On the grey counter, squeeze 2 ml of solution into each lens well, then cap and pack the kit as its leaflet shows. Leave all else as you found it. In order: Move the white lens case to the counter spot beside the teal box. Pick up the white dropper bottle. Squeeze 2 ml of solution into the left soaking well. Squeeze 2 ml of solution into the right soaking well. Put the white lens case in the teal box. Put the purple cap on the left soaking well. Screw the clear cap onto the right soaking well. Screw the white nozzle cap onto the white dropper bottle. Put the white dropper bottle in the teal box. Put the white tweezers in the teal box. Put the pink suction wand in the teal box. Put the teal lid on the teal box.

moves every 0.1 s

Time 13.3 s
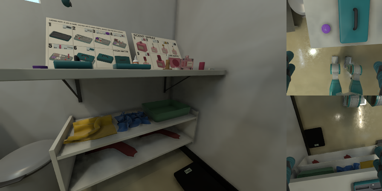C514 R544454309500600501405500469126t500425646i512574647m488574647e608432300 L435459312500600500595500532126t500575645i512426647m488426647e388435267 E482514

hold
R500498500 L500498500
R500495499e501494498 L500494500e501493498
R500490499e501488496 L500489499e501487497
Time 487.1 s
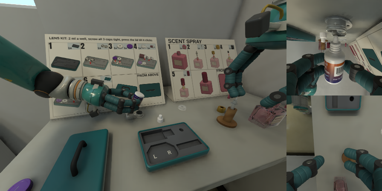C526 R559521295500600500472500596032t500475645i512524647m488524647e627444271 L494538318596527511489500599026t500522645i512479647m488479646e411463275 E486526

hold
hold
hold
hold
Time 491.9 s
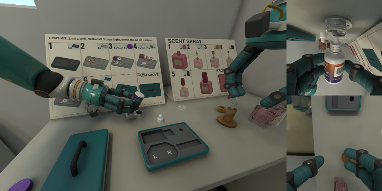C526 R559521295500600500472500596032t500475645i512524647m488524647e627444271 L494538318596527511489500599026t500522645i512479646m488479646e411463275 E486526

hold
hold
hold
hold
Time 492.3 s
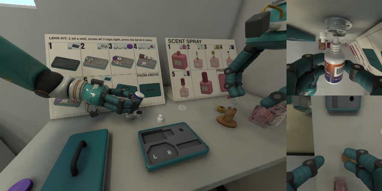C526 R559521295500600500472500596032t500475645i512524647m488524647e627444271 L494538318596527511489500599026t500522645i512479646m488479646e411463275 E486526

hold
hold
hold
hold
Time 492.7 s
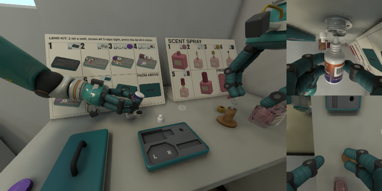C526 R559521295500600500472500596032t500475645i512524647m488524647e627444271 L494538318596527511489500599026t500522645i512479646m488479646e411463275 E486526

hold
hold
hold
hold
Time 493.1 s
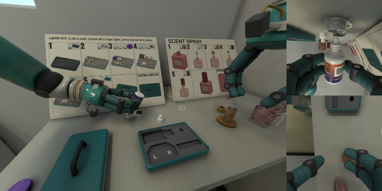C526 R559521295500600500472500596032t500475645i512524647m488524647e627444271 L494538318596527511489500599026t500522645i512479646m488479646e411463275 E486526

hold
Li500509498
hold
hold
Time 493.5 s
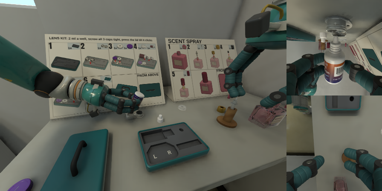C526 R559521295500600500472500596032t500475645i512524647m488524647e627444271 L494538318596527511489500599026t500522645i512479646m488479646e411463275 E486526

hold
hold
hold
hold
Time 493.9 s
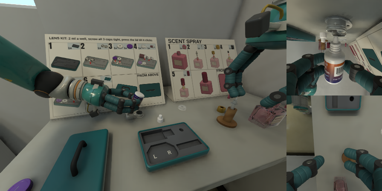C526 R559521295500600500472500596032t500475645i512524647m488524647e627444271 L494538318596527511489500599026t500522645i512479646m488479646e411463275 E486526

hold
hold
hold
hold
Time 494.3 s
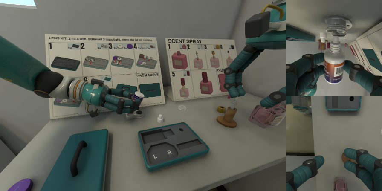C526 R559521295500600500472500596032t500475645i512524647m488524647e627444271 L494538318596527511489500599026t500522645i512479646m488479646e411463275 E486526

hold
hold
hold
hold
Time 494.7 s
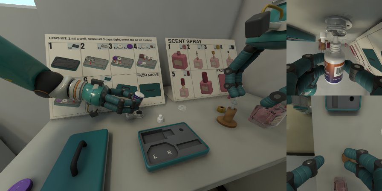C526 R559521295500600500472500596032t500475645i512524647m488524647e627444271 L494538318596527511489500599026t500522645i512479646m488479646e411463275 E486526

hold
hold
hold
hold
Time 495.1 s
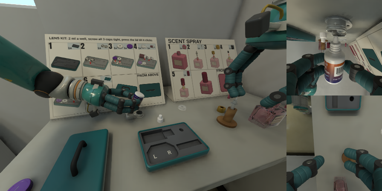C526 R559521295500600500472500596032t500475645i512524647m488524647e627444271 L494538318596527511489500599026t500522645i512479646m488479646e411463275 E486526

hold
hold
hold
hold
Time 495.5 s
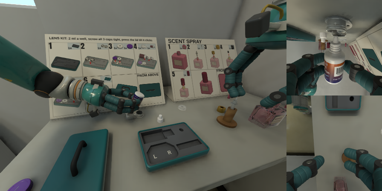C526 R559521295500600500472500596032t500475645i512524647m488524647e627444271 L494538318596527511489500599026t500522645i512479646m488479646e411463275 E486526

hold
hold
hold
hold
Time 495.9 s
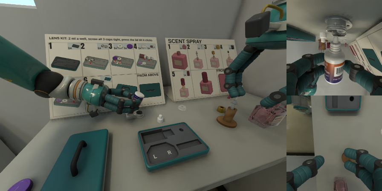C526 R559521295500600500472500596032t500475645i512524647m488524647e627444271 L494538318596527511489500599026t500522645i512479646m488479646e411463275 E486526

hold
hold
hold
hold
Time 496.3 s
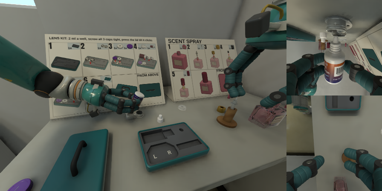C526 R559521295500600500472500596032t500475645i512524647m488524647e627444271 L494538318596527511489500599026t500522645i512479646m488479646e411463275 E486526

hold
hold
hold
hold
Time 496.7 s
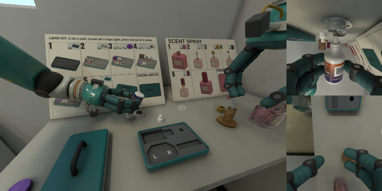C526 R559521295500600500472500596032t500475645i512524647m488524647e627444271 L494538318596527511489500599026t500522645i512479646m488479646e411463275 E486526

hold
hold
hold
hold
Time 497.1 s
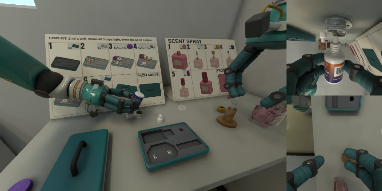C526 R559521295500600500472500596032t500475645i512524647m488524647e627444271 L494538318596527511489500599026t500522645i512479646m488479646e411463275 E486526

hold
hold
hold
hold
